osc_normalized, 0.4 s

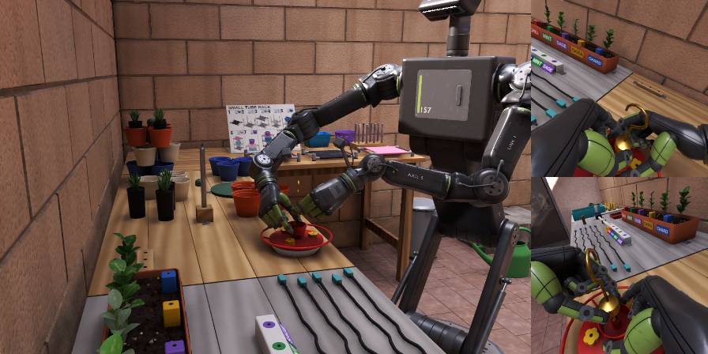R 564 -160 64, -26 66 -70, 92 38 1, 35, tips 14 12 124, 15 82 125, 6 44 75, -10 40 66, -22 40 59. L 559 -153 108, 21 -75 -63, -96 -28 1, 9, tips 16 -29 124, 16 -63 125, 6 -45 63, -10 -42 56, -22 -42 51. Base. Camera 1415 611 469, -67 -70 -23, -72 69 0

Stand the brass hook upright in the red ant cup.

[-0.003, 0.002, -0.003, 0.000, 0.000, 0.000, 0.29, 0.006, -0.021, 0.000, 0.000, -0.015, 0.000, 0.000, 0.000, 0.000, 0.000, 0.000, 0.000, 0.000, 0.000, 0.000, 0.008, 0.000, -0.055, 0.029, 0.004, -0.001, 1.00, 0.000, 0.000, 0.000, 0.000, 0.000, 0.000, 0.000, 0.000, 0.000, 0.000, 0.000, 0.000, 0.000, 0.000, 0.000, 0.000, 0.000, 0.000]
